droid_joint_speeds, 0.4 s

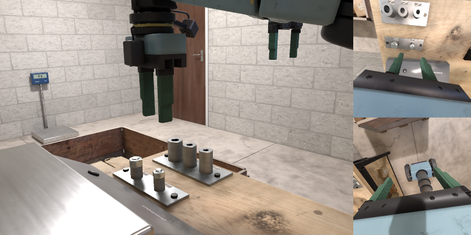R joints 104 1 -85 79 -77 98 -101, 416 67 216, 0 0 -100, 0 -100 0, 110. L joints 27 87 -13 86 87 -103 -103, 344 609 147, 1 0 -100, -99 16 -1, 45. Torso joints 295. Camera -22 892 251, 72 -65 -24, -67 -74 -3

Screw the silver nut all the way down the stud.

done
